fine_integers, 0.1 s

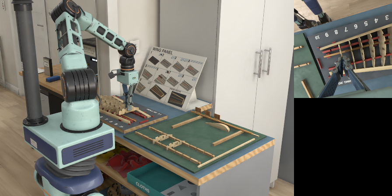R 448 269 72, 0 0 -100, -1 100 0, 2. Base. Camera -592 -1081 701, 62 72 -33, 76 -65 -1
44833,26887,7154,105,-31397,40,195,0,0,0

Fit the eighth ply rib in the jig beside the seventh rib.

44833,26887,6654,107,-31398,43,0,8,2,0
